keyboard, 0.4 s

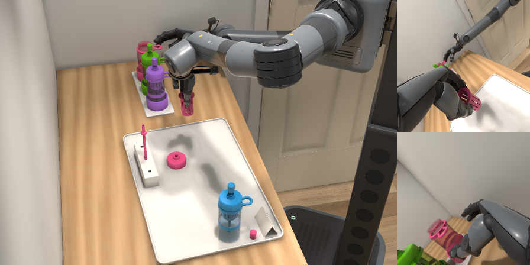R -119 1083 1776, -77 25 -58, -60 0 80, 76, tips 17 1 124, 28 93 125, 6 93 125, -13 40 67. L -37 998 1366, -1 100 -1, 4 -1 -100, 32, tips 17 -21 124, 26 -70 124, 6 -69 124, -13 -41 61. Camera 1183, 0 64 77, 100 0 0

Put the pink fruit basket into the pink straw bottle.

L> a38 r40 w87 q7 x15
